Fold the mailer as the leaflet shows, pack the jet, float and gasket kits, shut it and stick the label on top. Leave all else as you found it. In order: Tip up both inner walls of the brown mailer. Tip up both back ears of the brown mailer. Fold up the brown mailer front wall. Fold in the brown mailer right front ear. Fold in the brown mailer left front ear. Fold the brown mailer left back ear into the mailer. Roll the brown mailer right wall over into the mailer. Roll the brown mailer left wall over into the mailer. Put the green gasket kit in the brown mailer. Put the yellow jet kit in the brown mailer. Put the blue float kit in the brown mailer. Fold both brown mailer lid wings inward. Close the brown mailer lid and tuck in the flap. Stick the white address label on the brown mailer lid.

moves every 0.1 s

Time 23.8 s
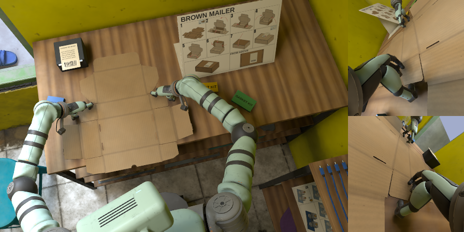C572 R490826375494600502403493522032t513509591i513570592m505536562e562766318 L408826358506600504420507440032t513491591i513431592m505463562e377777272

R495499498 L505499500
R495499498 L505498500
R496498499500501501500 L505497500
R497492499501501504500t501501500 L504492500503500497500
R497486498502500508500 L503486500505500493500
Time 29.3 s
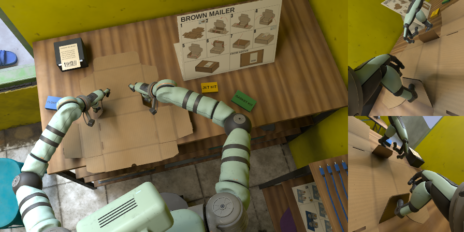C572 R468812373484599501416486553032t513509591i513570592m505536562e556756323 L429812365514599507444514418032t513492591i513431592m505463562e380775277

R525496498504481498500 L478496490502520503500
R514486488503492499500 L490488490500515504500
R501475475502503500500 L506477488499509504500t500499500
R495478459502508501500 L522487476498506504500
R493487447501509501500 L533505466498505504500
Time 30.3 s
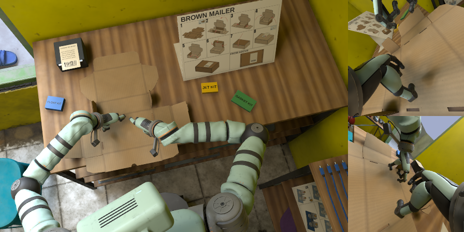C572 R469804333484598511422481559032t513509591i513570592m505536562e569763316 L442824344501600500418501443031t513491591i513431592m505463562e379779273

R491509445502509501500 L502517497498505504500
R492513448501509501500 L500510498t499500500
R493518454501510501500 Li500499501
R495521468502510501500e482538475 L500509499499501501500
R497521481502509501500e488527479 Li500499502
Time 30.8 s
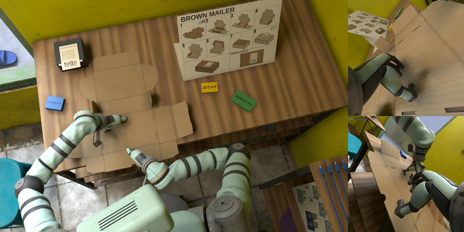C572 R465813307484597517435476572032t513509591i513570592m505536562e559787304 L443826344497600499415497447031t513491591i513431590m505463562e381779275

R499513492501505500500 Lt499501500
hold
Li500498503
R500499500500500500500
R500499500 Li499497504
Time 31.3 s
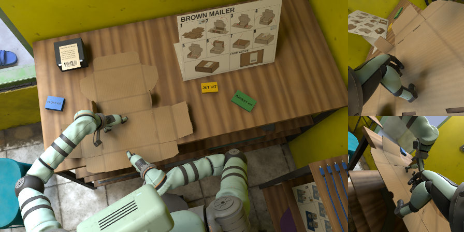C572 R465817304485597519438476575032t513509591i513570592m505536562e557791301 L443826344497600499415497447032t513491591i513432590m505463562e381779275

R500501501
R500509502 Lt498500501i499496504
R499517503
R499520503502500502500 Li499495504
R500519502505500505500
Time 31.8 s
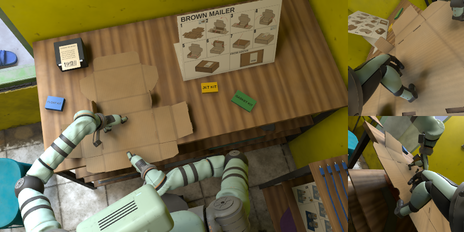C572 R464824306482596521439472574032t513509591i513570592m505536562e558791299 L443826344498600499415498447032t513491591i513432591m505463562e381779275

R500513504505499505500 Li499495504
R499508507504499503500e503496504 Li499494504
R499503510
R498498512501500501500
R499492509502500502500 Li499493504
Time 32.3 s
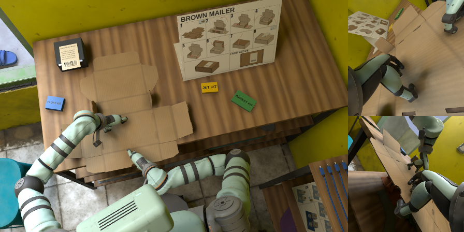C572 R463827310478594527440465572032t513509591i513570592m505536562e560790301 L443826344498600499415498447032t513491591i513432591m505463562e381779275

R500486505503500502500 Lt498500500
R500483503t499500500
R500481504e499494506 Li499492504
R499480507e498492509
R498478510499500500500e497492510 L499510499
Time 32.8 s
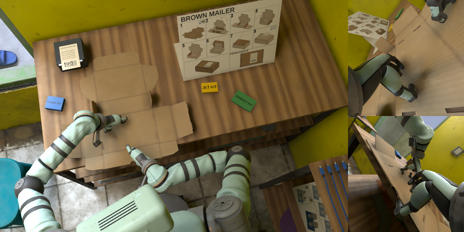C572 R463818313476593529440463571033t514507592i513570592m505536562e560787303 L443826344498600499415498447032t513491591i513431591m505463562e381779274

R498479513498500499500t498502499e496490511 Li499491504
R497481516497501498500t498503499e495488512 Lt497500500
R497484520496503497500e491490512
R497488523495506496500e488493511 Li499491504
R497491524494507496500t497503499e487494509 Lt498500500i499490504
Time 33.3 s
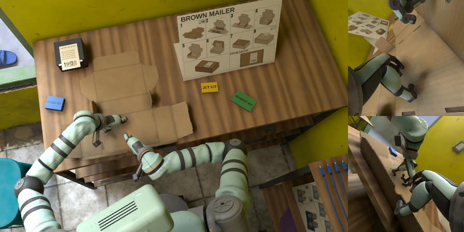C572 R461810322483596523443471577032t513508592i513570592m505536562e556783309 L443826344498600499415498447031t512491591i513431591m505463562e381780274

R497494526494508496500e487493508
R498499526495508497500t497503498e489495507 Lt499500500
R499502526498507498500e492496505
R502504524501507500500
R505506522504506503500 L500510499
